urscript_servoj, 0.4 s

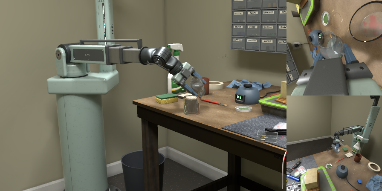R joints -57 91 70 96 37 -60 15, 377 715 92, -16 72 -68, 47 -55 -69, 57. Camera 1908 751 421, -96 -18 -23, -18 98 -4
servoj([-0.9956, 1.5965, 0.070, 0.096, 0.6494, -1.0524, 0.2601])
rq_move(101)

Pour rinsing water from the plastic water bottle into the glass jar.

servoj([-0.9788, 1.5822, 0.069, 0.095, 0.6661, -1.0554, 0.2447])
rq_move(112)
